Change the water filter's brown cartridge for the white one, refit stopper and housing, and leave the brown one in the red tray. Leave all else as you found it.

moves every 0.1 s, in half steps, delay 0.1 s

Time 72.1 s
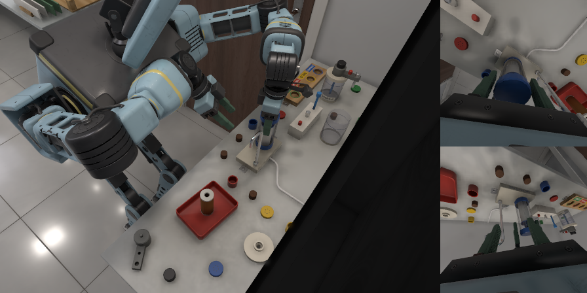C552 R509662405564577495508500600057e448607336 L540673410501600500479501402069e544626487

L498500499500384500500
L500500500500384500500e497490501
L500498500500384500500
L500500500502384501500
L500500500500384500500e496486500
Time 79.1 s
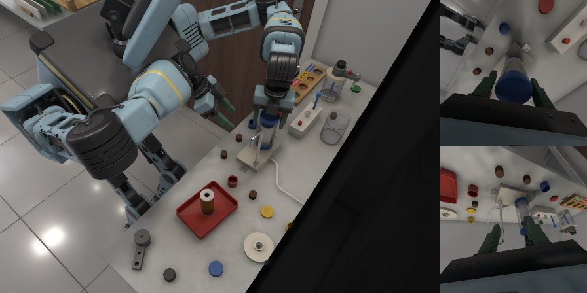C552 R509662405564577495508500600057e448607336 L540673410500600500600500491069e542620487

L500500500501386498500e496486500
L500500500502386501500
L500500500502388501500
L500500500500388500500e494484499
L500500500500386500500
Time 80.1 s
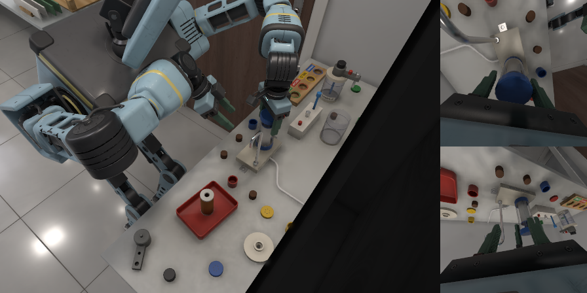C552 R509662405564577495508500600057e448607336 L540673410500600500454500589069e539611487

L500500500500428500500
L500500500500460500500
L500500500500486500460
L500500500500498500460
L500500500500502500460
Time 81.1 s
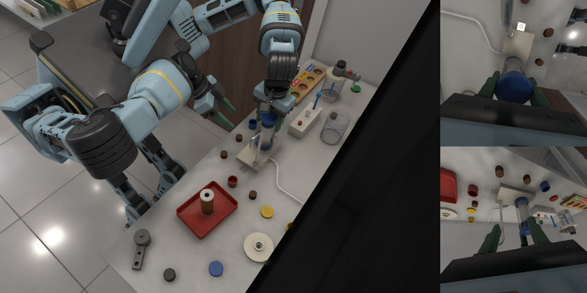C552 R509662405564577495508500600057e448607336 L540673410500600500426500567057e537608487

L500500500500598500500e511522501
L500500500500610500500
L500500500498612499500
L501500498498614499500e510522502
L501500498497614501500
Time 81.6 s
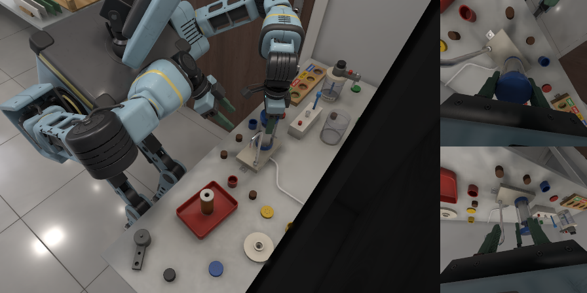C552 R509662405564577495508500600057e448607336 L540673411500600501512499599057e539612487

L501500498497614501500
L499500497497612501500e508522502
L499500497497614501500
L499500497496616503500
L499500497496616503500e508522502
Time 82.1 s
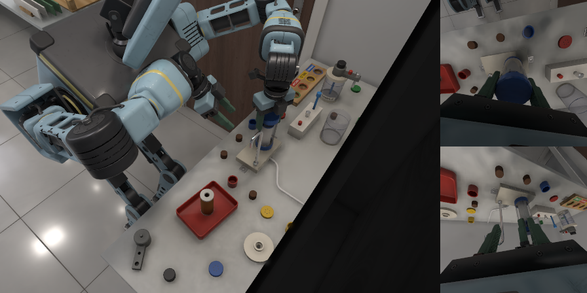C552 R509662405564577495508500600057e448607336 L540673411501600501593499537057e541618487

L499500497496614503500
L499500497498612504500
L497500496499612502500e506520496
L497500496499614502500
L497500496499614502500
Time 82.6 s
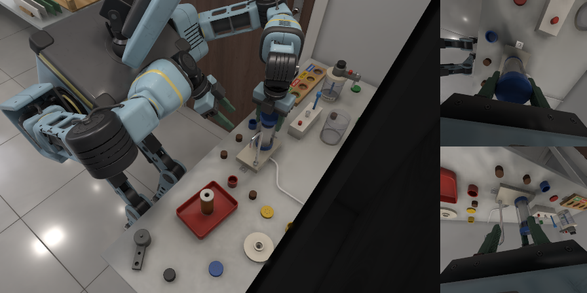C552 R509662405564577495508500600057e448607336 L540673411501600500576499436057e543622487

L496500498499614502500e504516500
L496500498499614502500
L498500499501614503500e504514497
L498500499499612502500
L498500499499594502500e504514497
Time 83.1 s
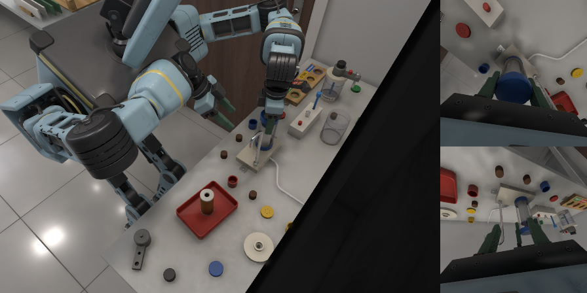C552 R509662405564577495508500600057e448607336 L540673410501600500480500402057e544626487

L498500499499570502500
L498500499499540502500
hold
hold
L498500499500500500512
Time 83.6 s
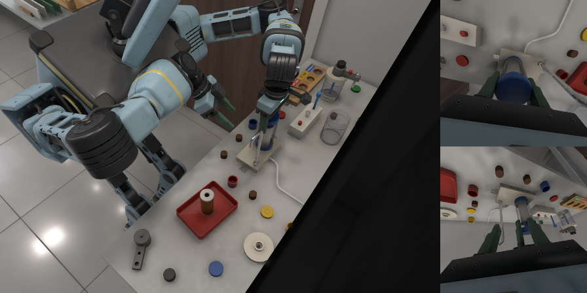C552 R509662405564577495508500600057e448607336 L540673410500600500440500420057e545628487

hold
hold
hold
hold
L500500500499482502500
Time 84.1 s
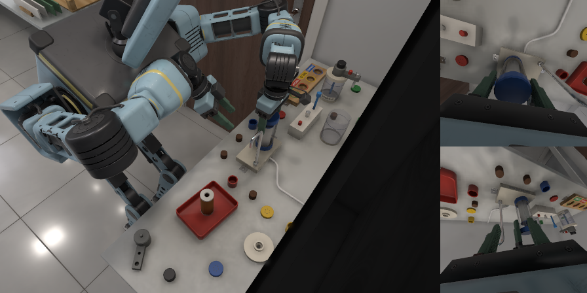C552 R509662405564577495508500600057e448607336 L540673410500600500440500420069e545628487

L500500500500456500500
L500500500502426501500e499496497
L500500500502402501500
L500500500500390500500e497490501
L500498500500388500500
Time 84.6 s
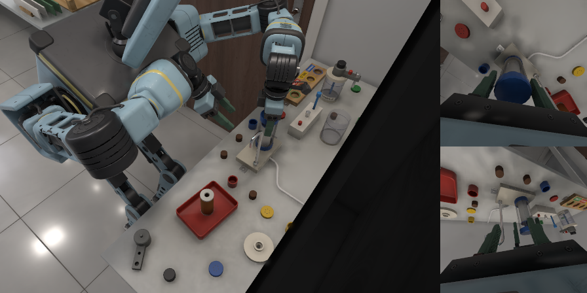C552 R509662405564577495508500600057e448607336 L540673410500600500498500400069e544626487

L499500502502386501500e497490501
L500500500502386501500
L500500500500386500500
L500498500500386500500e496486500
L500500500502386501500
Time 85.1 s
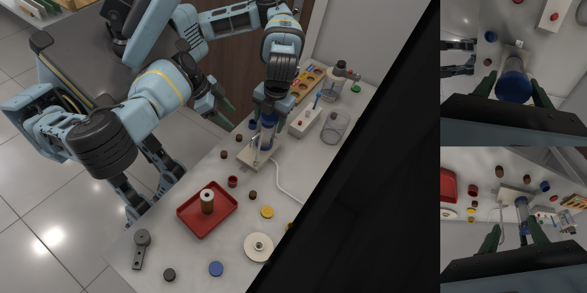C552 R509662405564577495508500600057e448607336 L540673410500600500587500451069e543622487

L500502500502388501500e496488498
L500498500500386500500
L500500500500386500500
L500500500502386501500e495486497
L498500499502386501500
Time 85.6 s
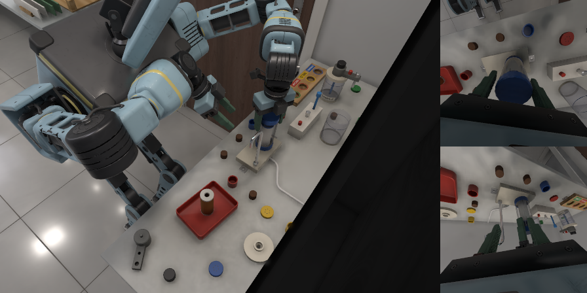C552 R509662405564577495508500600057e448607336 L540673410500600500585500553069e542618488

L500500500500388500500
L500500500500386500500e494484499
L500500500502386501500
L500500500502388501500
L500500500500388500500e492482498
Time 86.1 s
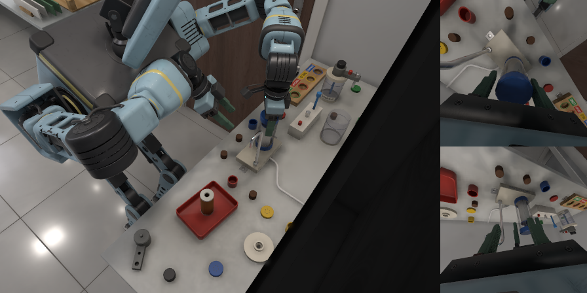C552 R509662405564577495508500600057e448607336 L540673410500600500495500600069e540613487

L500500500500388500500
L499500502502404501500
L500498500500428500500e495488497
L500500500500460500500
L500502500500486500460
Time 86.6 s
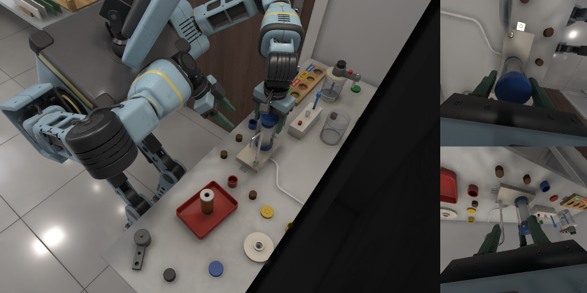C552 R509662405564577495508500600057e448607336 L540673410500600500421500562069e537608487

L500500500500498500460
L500500500500500500460
L500500500500500500490
L500500500500500500490
L500500500500502500490
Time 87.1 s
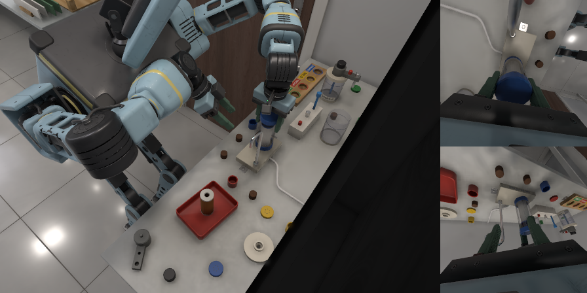C552 R509662405564577495508500600057e448607336 L540673410500600500420500559057e537608487

hold
L500500500500500500500
hold
hold
hold
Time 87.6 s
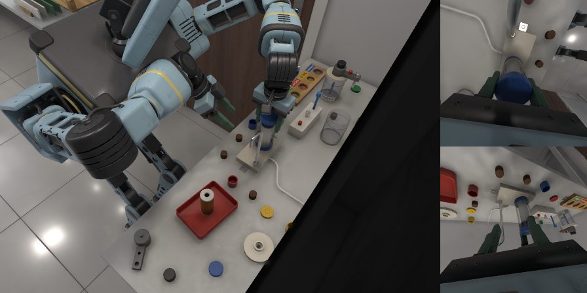C552 R509662405564577495508500600057e448607336 L540673410500600500420500560057e537608487

L500500500500524500500
L500500500500552500500
L500500500500582500500
L500500500498604499500e512526503
L500500500498614499500
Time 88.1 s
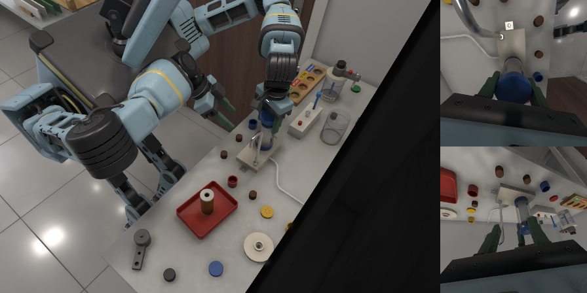C552 R509662405564577495508500600057e448607336 L540674411500600501456499590057e538610487

L501500498498614499500
L501500498497616501500e508518502
L501500498497616501500
L501500498497616501500e509524504
L499500497497616501500
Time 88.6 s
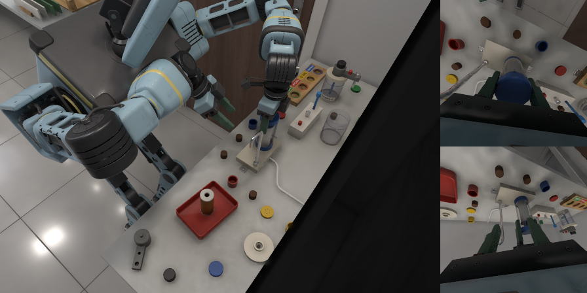C552 R509662405564577495508500600057e448607336 L540674411501600501559499581057e541615487

L499500497496618503500
L499500497496618503500e508522502
L499498497498616504500
L499498497498618504500
L497498496498618504500e505518503
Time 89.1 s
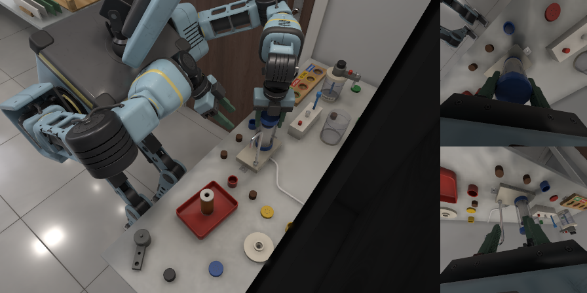C552 R510662405564577495508500600057e448607336 L540674411501600501599499484057e542620487

L497498496498616504500
L497498496500616504500e505518498
L496498498501616503500
L496498498501618503500e504516495
L496498498501612503500
